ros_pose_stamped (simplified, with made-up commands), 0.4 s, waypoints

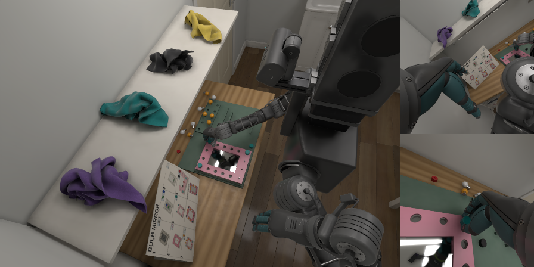R 483 -98 56, 1 2 -100, 91 -41 0, 17, tips 14 30 124, 24 62 126, 6 63 125, -11 43 56. L 71 374 574, 0 0 -100, -100 0 0, 96, tips 15 12 123, 21 -106 124, 4 -106 125, -13 -107 122. Base. Camera 159 537 1250, 28 -47 -84, -93 -36 -11
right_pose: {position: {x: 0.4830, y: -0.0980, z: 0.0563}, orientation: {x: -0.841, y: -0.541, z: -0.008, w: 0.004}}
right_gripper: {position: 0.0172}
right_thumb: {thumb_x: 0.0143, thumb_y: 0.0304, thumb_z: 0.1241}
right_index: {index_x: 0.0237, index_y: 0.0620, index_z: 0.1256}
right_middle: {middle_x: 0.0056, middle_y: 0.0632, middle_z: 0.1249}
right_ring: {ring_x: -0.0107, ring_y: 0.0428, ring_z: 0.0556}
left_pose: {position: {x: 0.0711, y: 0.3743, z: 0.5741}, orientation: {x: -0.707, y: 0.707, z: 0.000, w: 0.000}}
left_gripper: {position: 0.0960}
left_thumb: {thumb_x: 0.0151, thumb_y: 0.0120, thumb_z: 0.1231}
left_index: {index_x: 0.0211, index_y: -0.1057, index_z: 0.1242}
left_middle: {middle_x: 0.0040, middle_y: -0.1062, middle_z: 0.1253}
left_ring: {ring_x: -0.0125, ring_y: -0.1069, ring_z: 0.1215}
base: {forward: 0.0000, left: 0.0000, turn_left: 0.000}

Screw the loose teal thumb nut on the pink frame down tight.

right_pose: {position: {x: 0.4830, y: -0.0977, z: 0.0564}, orientation: {x: -0.897, y: -0.443, z: -0.004, w: 0.000}}
right_gripper: {position: 0.0022}
right_thumb: {thumb_x: 0.0169, thumb_y: 0.0426, thumb_z: 0.1210}
right_index: {index_x: 0.0226, index_y: 0.0554, index_z: 0.1234}
right_middle: {middle_x: 0.0056, middle_y: 0.0589, middle_z: 0.1232}
right_ring: {ring_x: -0.0108, ring_y: 0.0428, ring_z: 0.0555}
left_pose: {position: {x: 0.0715, y: 0.3743, z: 0.5742}, orientation: {x: -0.707, y: 0.707, z: 0.000, w: 0.000}}
